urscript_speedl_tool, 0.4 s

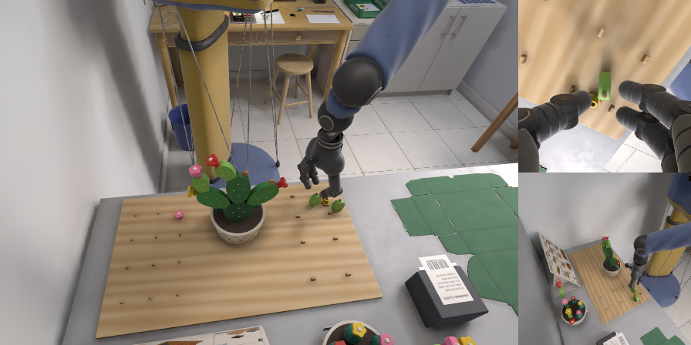R 198 639 517, 6 100 4, -56 0 83, 27, tips 0 -25 177, 15 24 178, -15 24 178. Base. Camera 740, 3 75 66, 100 -4 0

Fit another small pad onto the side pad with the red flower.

speedl(in_tool([-0.002, 0.002, 0.064, 0.00, 0.00, 0.00]), a=5)
rq_move(211)
set_thumb([0.000, 0.000, 0.000])
set_index([0.000, 0.000, 0.000])
set_middle([0.000, 0.000, 0.000])
set_base([0.000, 0.000, 0.000])
